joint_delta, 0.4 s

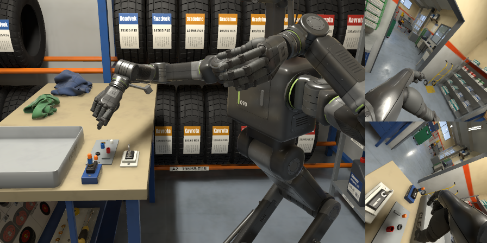R joints 62 65 -50 112 71 -55 -18, 521 -266 128, 42 -13 -90, 56 81 15, 44, tips 15 4 124, 15 83 117, 6 44 74, -10 40 66, -22 39 59. L joints 89 67 -32 135 -121 94 -45, 421 263 436, 77 -56 -29, -58 -81 4, 96, tips 15 12 123, 21 -106 124, 4 -106 125, -13 -107 122, -28 -104 102. Torso joints 285. Base. Camera 858 811 580, -49 -79 -37, -85 52 1

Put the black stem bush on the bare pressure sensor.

R569397487241745324157476t502519482i502487491m500500500r500500500l501499500 B500500500
